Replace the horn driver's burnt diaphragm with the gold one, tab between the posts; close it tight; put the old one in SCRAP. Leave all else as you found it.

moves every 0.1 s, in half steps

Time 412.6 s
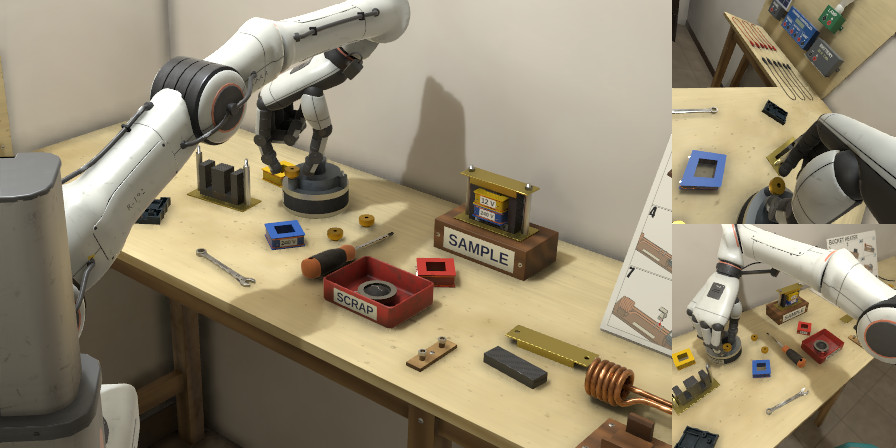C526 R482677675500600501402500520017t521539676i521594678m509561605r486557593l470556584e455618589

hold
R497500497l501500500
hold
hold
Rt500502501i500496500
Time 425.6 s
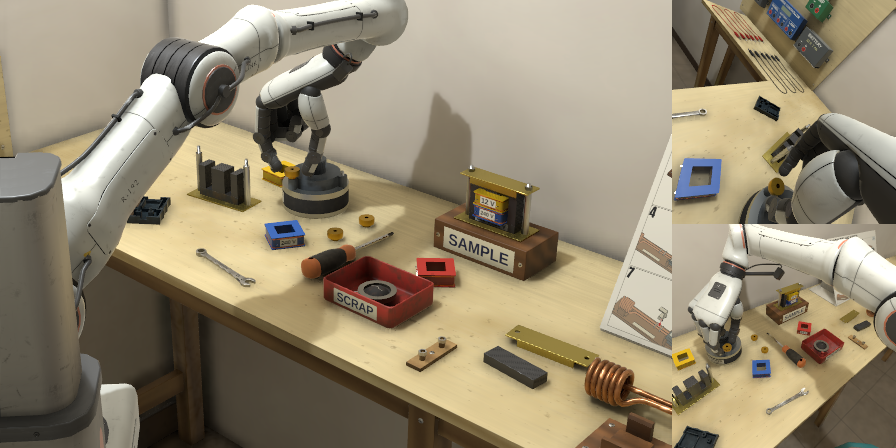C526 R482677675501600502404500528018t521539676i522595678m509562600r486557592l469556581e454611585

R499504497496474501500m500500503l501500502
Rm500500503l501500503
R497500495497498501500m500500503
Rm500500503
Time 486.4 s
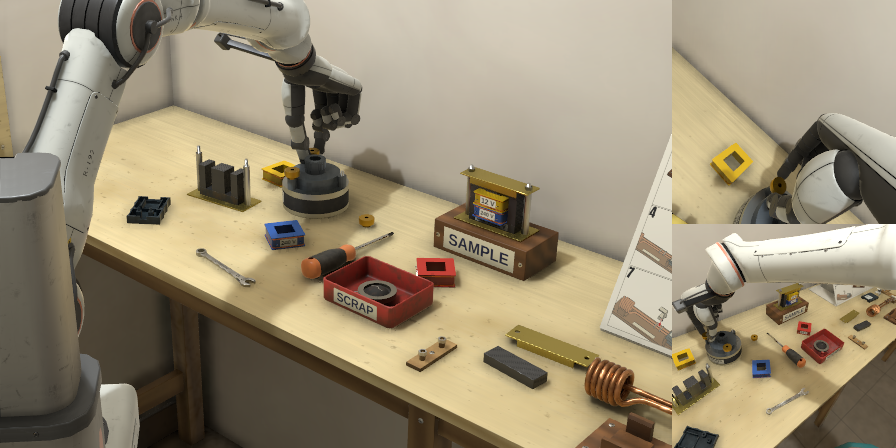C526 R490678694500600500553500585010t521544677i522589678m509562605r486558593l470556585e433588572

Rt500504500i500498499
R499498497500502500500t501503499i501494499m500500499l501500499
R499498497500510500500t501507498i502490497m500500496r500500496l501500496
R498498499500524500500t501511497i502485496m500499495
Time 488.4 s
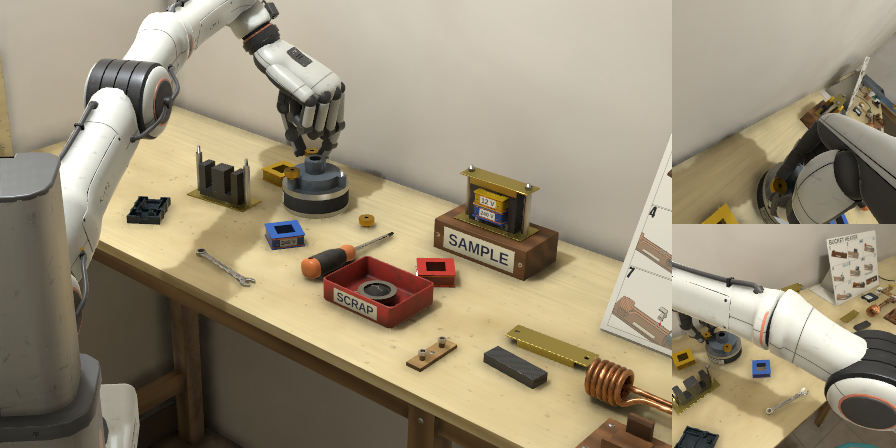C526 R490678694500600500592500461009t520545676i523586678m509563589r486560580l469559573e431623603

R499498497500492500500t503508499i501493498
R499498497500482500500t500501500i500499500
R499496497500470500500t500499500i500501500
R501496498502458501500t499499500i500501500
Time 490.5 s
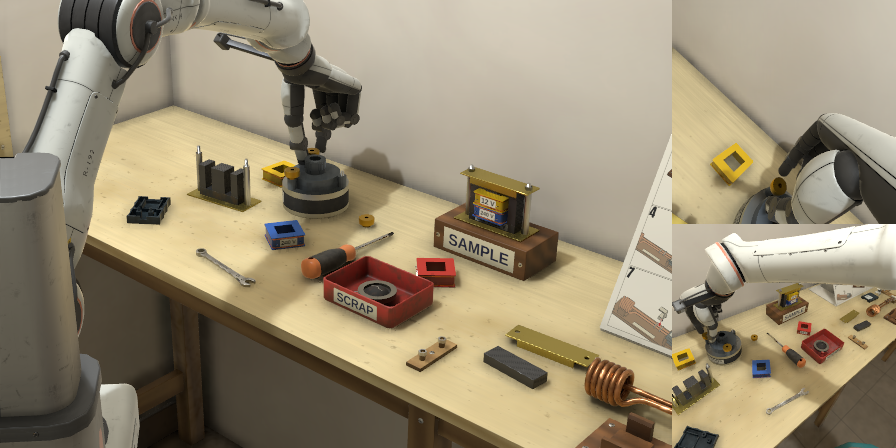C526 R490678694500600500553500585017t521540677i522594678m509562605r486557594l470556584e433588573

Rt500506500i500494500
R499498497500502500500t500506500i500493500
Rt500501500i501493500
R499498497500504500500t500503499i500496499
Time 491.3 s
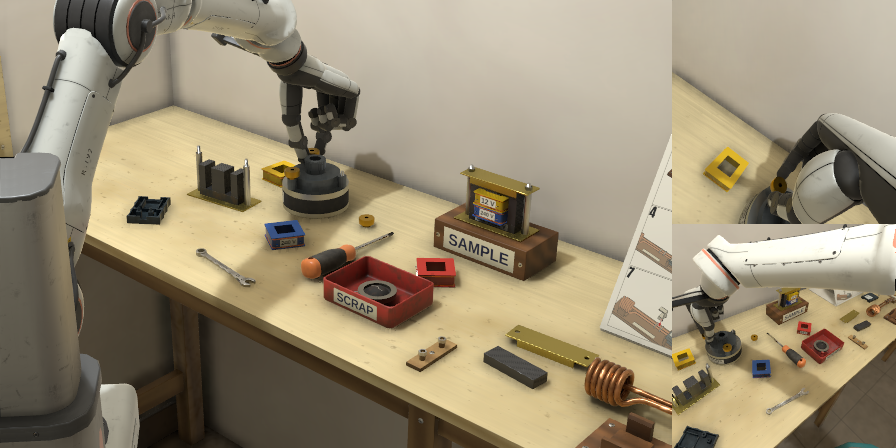C526 R490678694499600501570500571007t521546676i522587678m509561601r486557590l470556581e431588574

R499498497498562499500t502512497m500500495r500500496l501501497
R499498497498572499500r500500496l501501497
R501498498498578499500m500500496r499501496l500501497
R500498500498578499500m500500496r499501496l500500497
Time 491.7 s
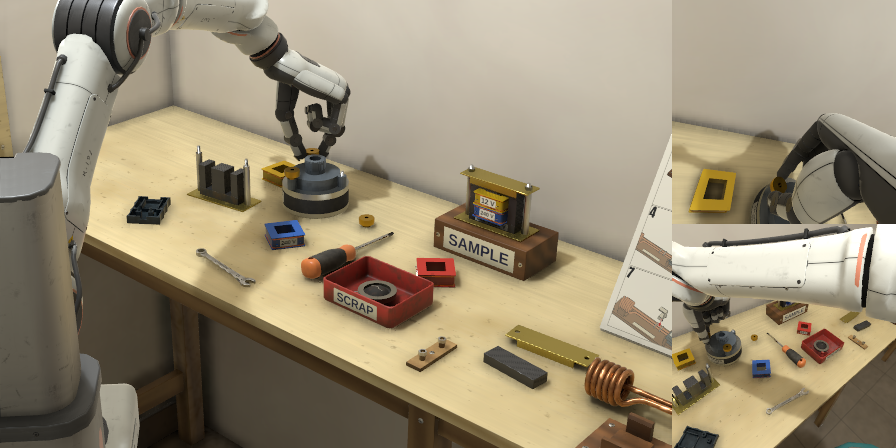C526 R490678694499600501596500526007t522546677i522587678m509561596r486558585l470558577e428594582

R500498500498574499500m500500496r500501496l500501497
R501498498496564501500m500500496r500501496l500501497
R501498498496558501500
R501500498498546499500m500501497r499502498l500501498
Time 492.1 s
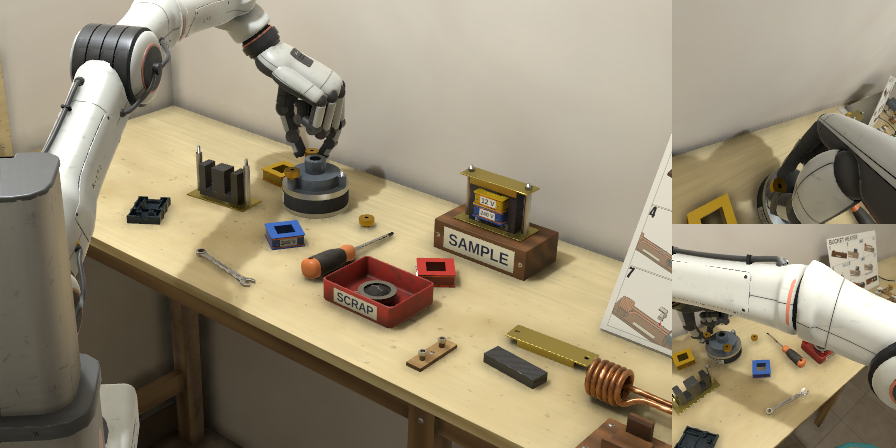C526 R490678694500600501597500476008t521545677i522586678m510562591r486559581l469559573e429611597

R499500497498532499500
R499498496497518501500m500502498r499502499
hold
hold
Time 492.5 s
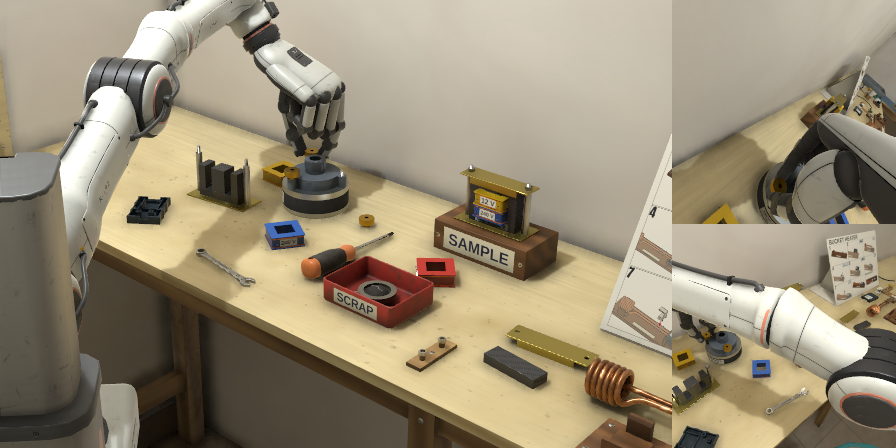C526 R490678694500600501592500461009t521545677i522586678m510564589r485560580l469560572e431622603

hold
R501498498500492500500t502511497i501490497
R501498498500482500500t501505499i501496499
R499498497500470500500t500499500i500501500
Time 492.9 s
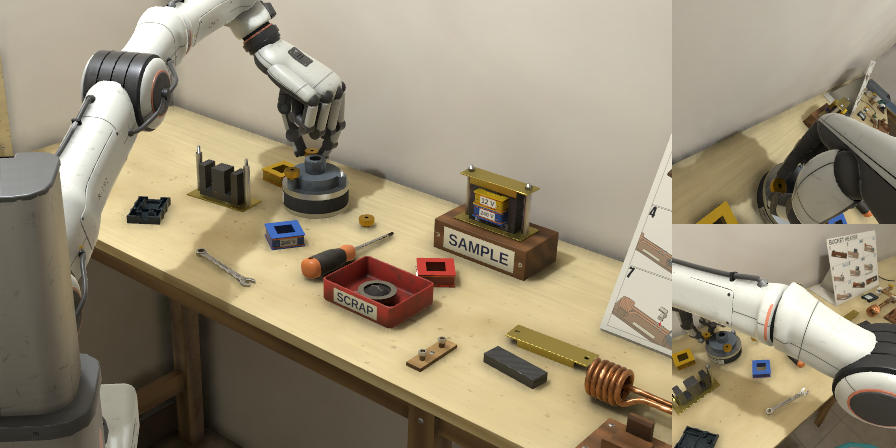C526 R490678694500600500594500467009t522545677i522586678m510564589r485561580l469560572e430618600

R499496497501458498500t499499500
R499496497503452499500t499498500i500502500
R499496497503444499500t499498500i500502500
R499494497502438501500t499496500i499505500m500500501r500500501l500500501
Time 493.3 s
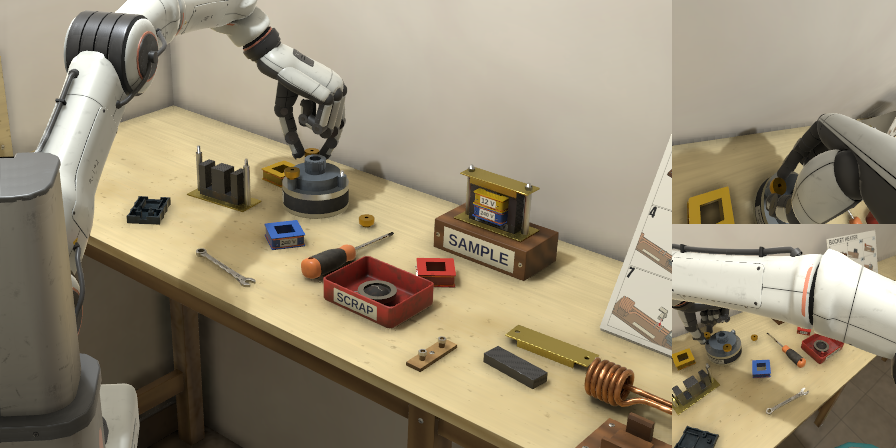C526 R491678694500600499600500503013t522542677i522589678m510564589r485561580l469560572e428601590

R497494497502438501500t499496500i499505500m500500503r500498506l500500504
R499494497504438499500t500497500m499498510r500498505l501497507
R499496497504436499500m499499507r500498509l502495506
R499496497502438501500t500500499m499499510l501497506
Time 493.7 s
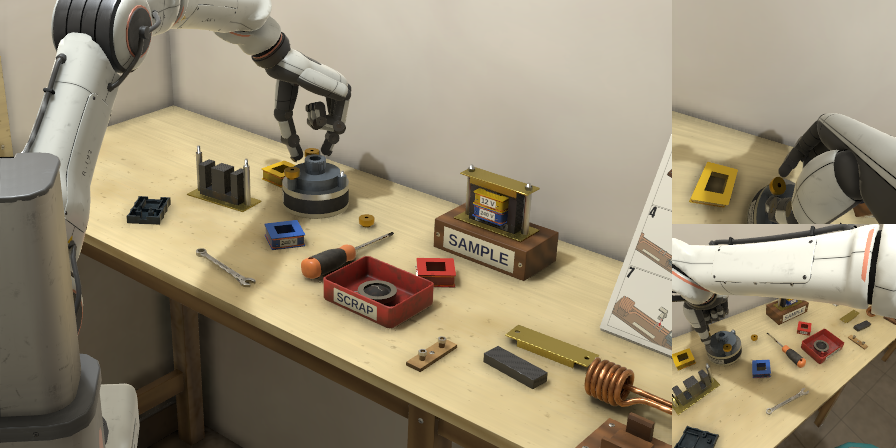C526 R490677694500600499587500549019t521538677i521594678m509562596r486558586l469556579e429591578

R499496497502440501500m500500507r500499507l501499505
R501496498504442501500m500500507r500500503
R503496499504452499500r500500503l501500502
R503498499504466499500m500500502
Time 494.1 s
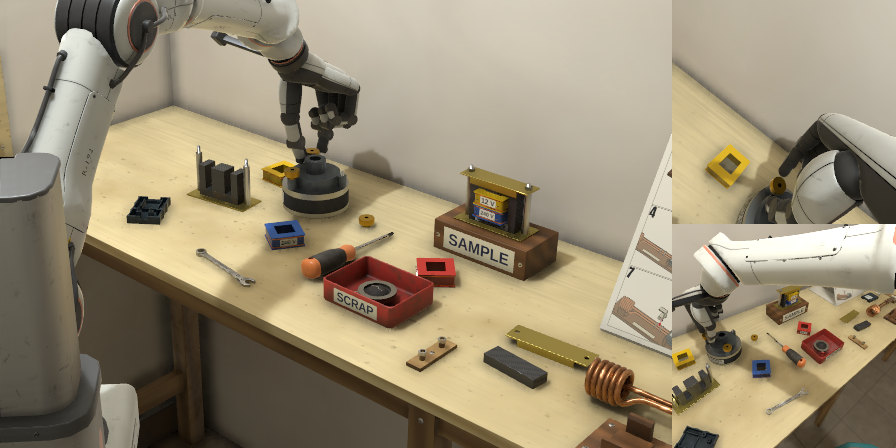C526 R490677694501600499559500580019t521538676i521595678m509562604r486558593l470555584e432588573

R501500498504480501500l500500501
R501498498m500500501
hold
hold
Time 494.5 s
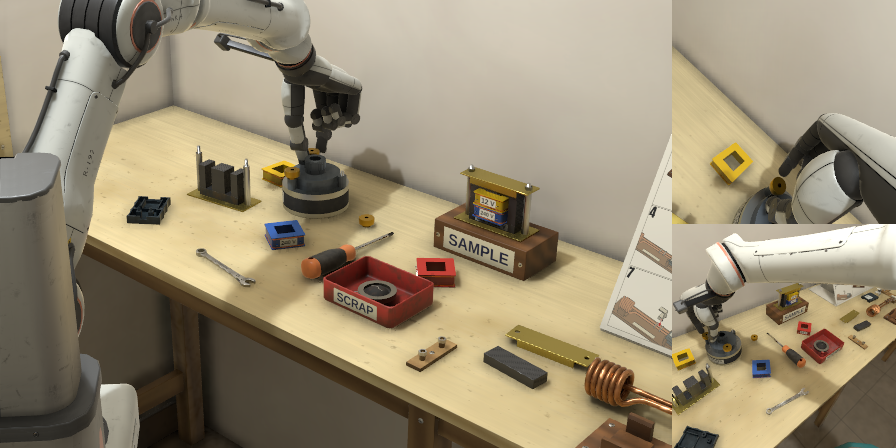C526 R490678694500600501552499585018t521538676i521595678m509561605r486558594l469555585e433588572

Ri500498500
R499498497500502500500t500504501i500494500
Ri500494500
Rt500504500i500493499
R498498499500502500500t501506500i501493500
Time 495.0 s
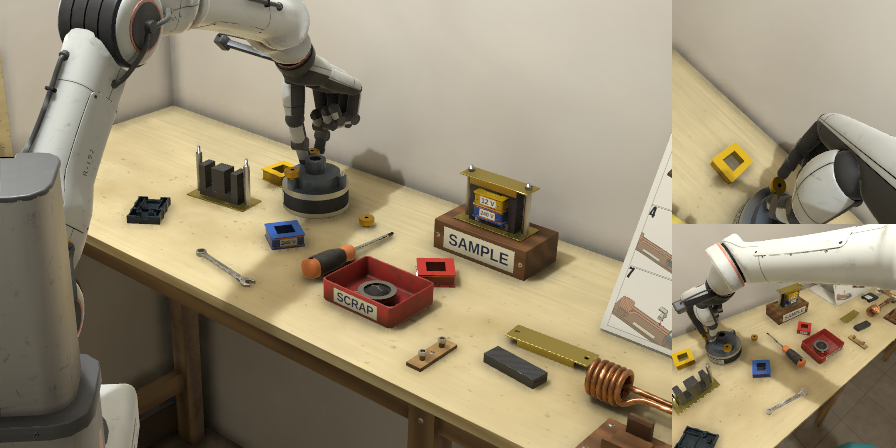C526 R490678694500600501553499585012t521542677i522589678m509562605r486558594l469555585e433588572

R498498499500504500500t500506500i500498500
R499498497499516502500t500501500i500498500
R497498497499532502500t501504498i501494498m500500499r500500499l501500499
R497500497498546499500t501509497i502488496m500500496r500500496l501501496
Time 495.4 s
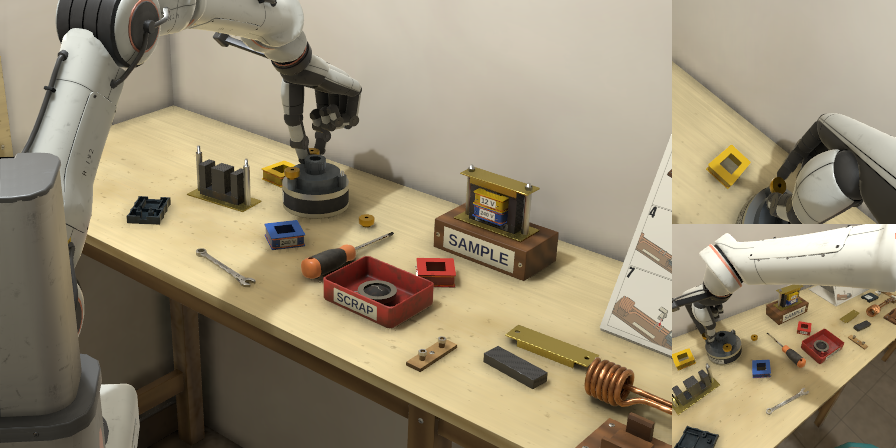C526 R490678694499600501563500577009t521544677i522588679m509562605r486558594l470555584e432588573

R499500497498554499500t501512496i502485495m500499495
R499498497498562499500m500500495r500500496l501501496
R499498497498572499500t502510497m500500495r500500496l501501496
R499498497498578499500i502487496m500500496r500501496
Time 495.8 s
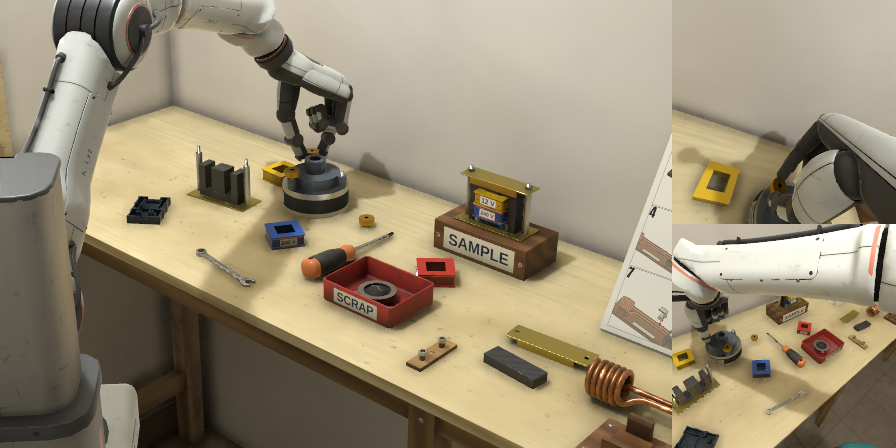C526 R490678694499600501592501540008t521545676i522586678m509562599r486558588l470557579e429592580

R499498497498578499500m500500496r500501496l500501497
R499498497496574499500t502511497m500500496r500501496l500501497
R499498497496566499500
R499500497497558501500m500500496r500501496l500501497
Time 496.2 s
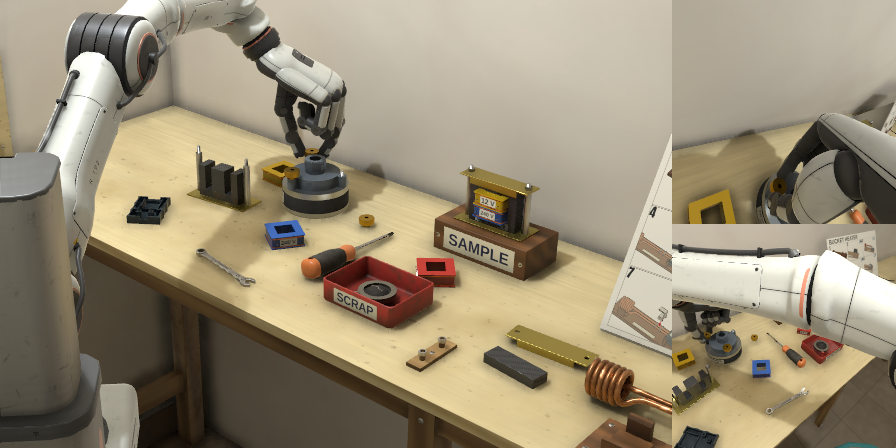C526 R491678694500600501599500486008t521545676i522586678m509562594r486559583l470558575e429606593

R499500497497546501500m500500496l500501497
R499500497497532501500
R497500497497518501500m500501497r499502498l500501499
hold
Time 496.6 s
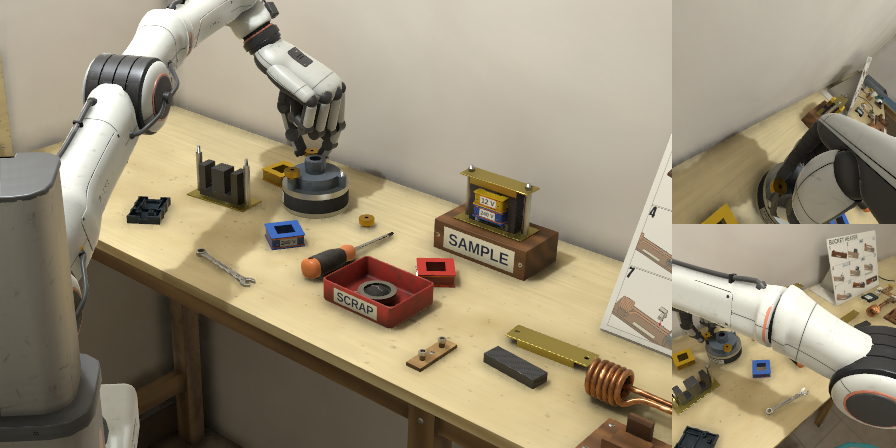C526 R490678694500600501592500461008t521545676i522586678m510562590r486560580l469559572e431622602

hold
Rt502510498i501490497m500501499
R499498497500498500500t502506499i501494499
R499498497500492500500t500502499i500498499
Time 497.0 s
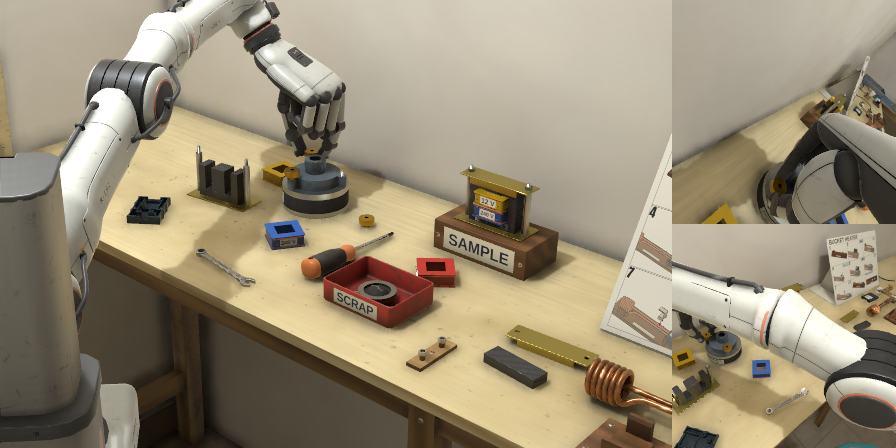C526 R490678694500600500592500461009t521544676i522586678m510564589r485561580l469560572e431622603

R499498497500484500500t500499500i500500499m500499501
R499498497500472500500i500501500
R499496497501460498500t500498500i500501500
R499494497503452499500t500498500i500502500
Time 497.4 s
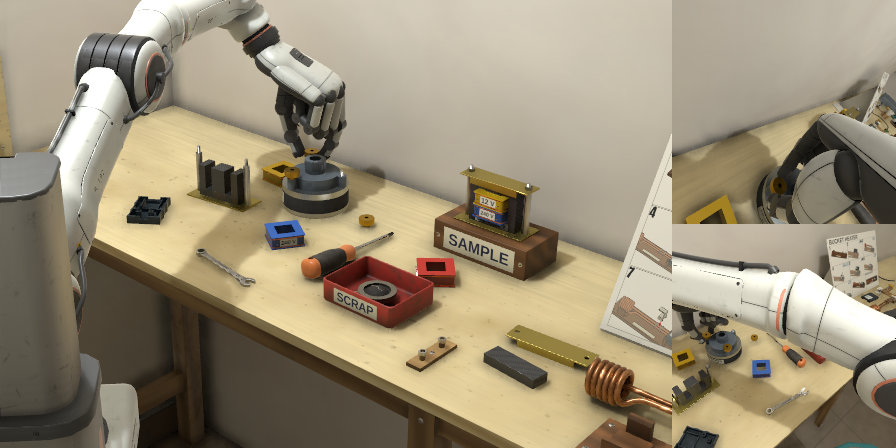C526 R490678694500600499598500481012t521543676i522588678m510563589r485561580l469560572e429610596

R499494497503444499500t500496500i500505500m500500501r500499501l500499501
R499494497503438499500i500506500m500500505r500499502l501497504
R499494497503438499500t500498500i499504500m500499506r500497509l502496506
R501494498504436501500m499499511r500498506l501499506
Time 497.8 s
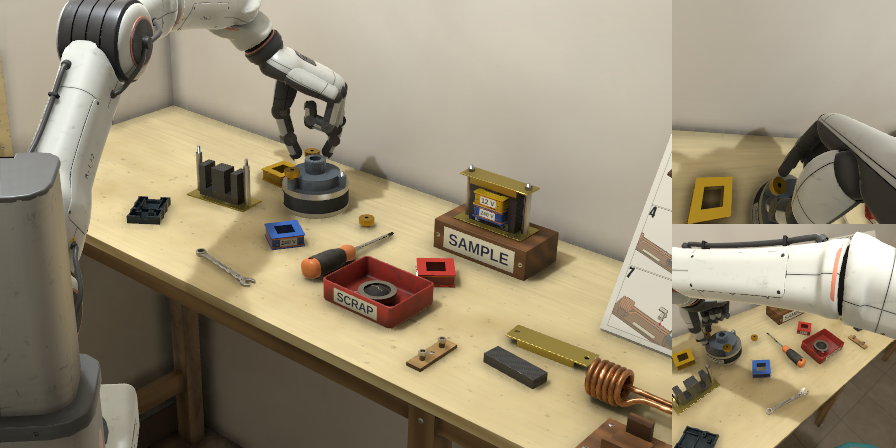C526 R490678694500600499597500525018t521539676i522594678m510562594r486559583l469557576e428596584

R501494498504436501500m499500507r500499504l501499504
R501496496504438499500m499501506r500500503l500500502
R499496497503440499500i500499500m500500503l500500502
R501496498502442501500m500500503r500500503l501500502
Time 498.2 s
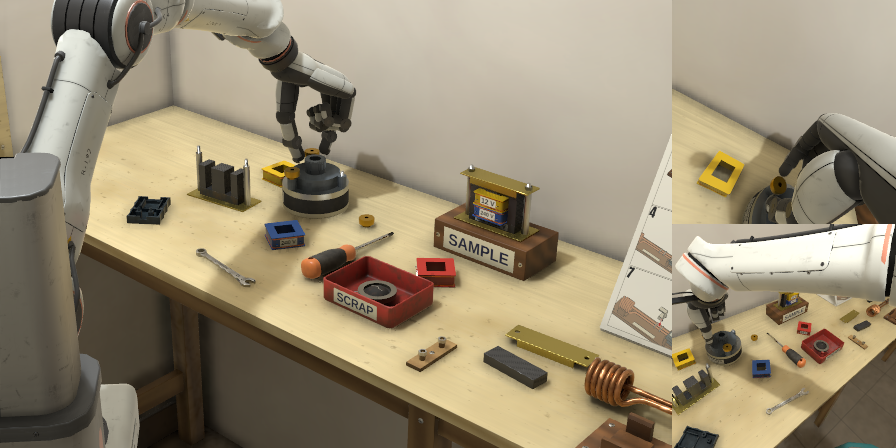C526 R490678694500600499575501567018t521539676i521595678m509562602r486558589l469556580e430589575

R503496499504452501500m500500503r500500503l501500502
R503498497504464501500m500500503r500500503l501500502
R501498498504478501500r500500503l500500503
hold
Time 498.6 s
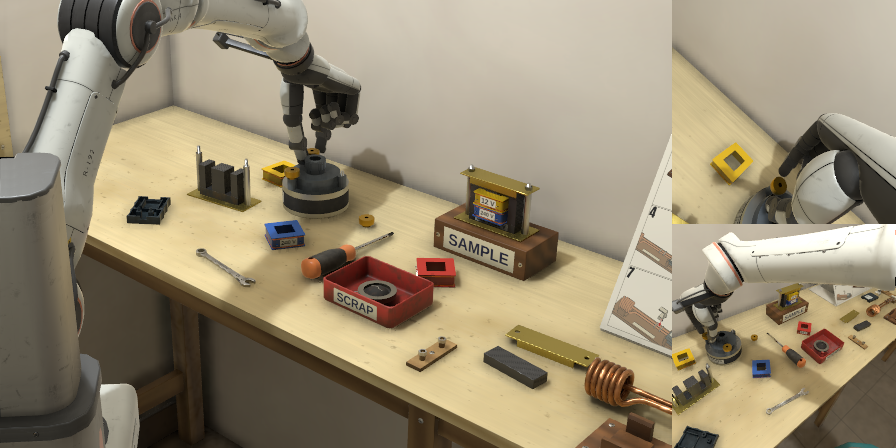C526 R490678694500600500553500585018t521539676i521594678m509561605r486558593l469556583e433588573

R501498498502498501500
hold
hold
Rt500504500i500495500
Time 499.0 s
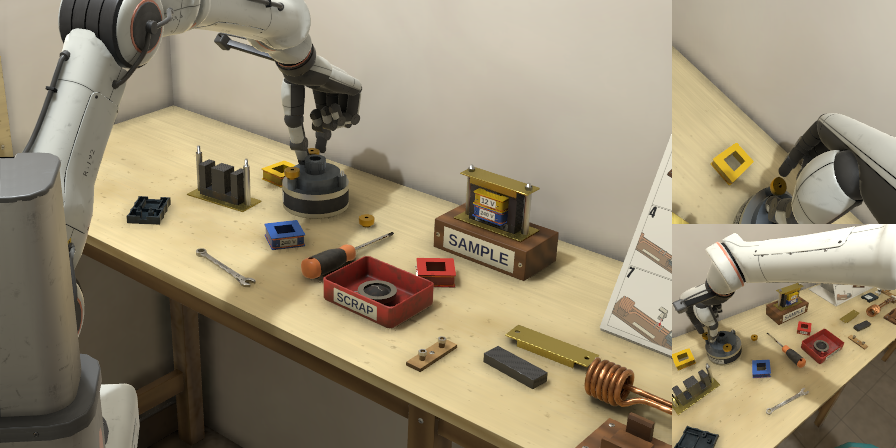C526 R490678694500600500552500585017t521539676i521594678m509561605r486558594l469556585e433588573

R499496497500502500500
Ri500494500
R499498497t500503500i500494500
R501498498500502500500t500503500i501494500
